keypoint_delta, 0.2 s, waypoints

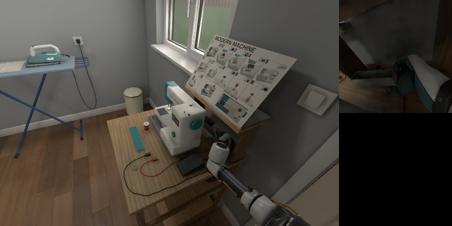R 283 622 609, -22 59 77, 94 -7 32, 64, tips 15 7 125, 24 87 125, 6 86 125, -10 40 66, -22 39 60. Base. Head -33 34. Camera 1415, 2 61 79, 100 -3 0

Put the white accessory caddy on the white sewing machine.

R517507536492508484479511493t500500500i500500500m500500500r500500499l500500500 B500500500 E501500
